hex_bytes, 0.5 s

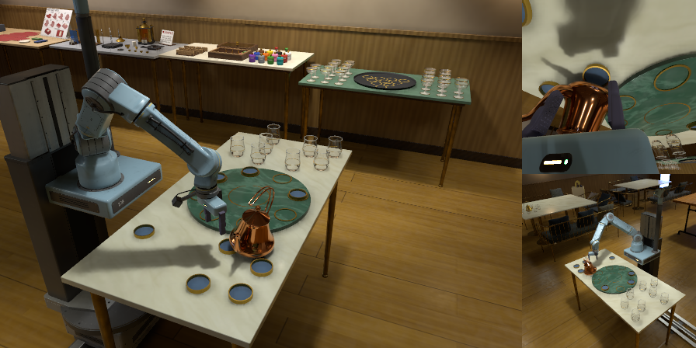R -157 719 1058, 1 100 0, -60 0 80, 72. Base. Camera 827, 0 47 88, 100 0 0

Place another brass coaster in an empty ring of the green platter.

9E32E695C800800800000800800800
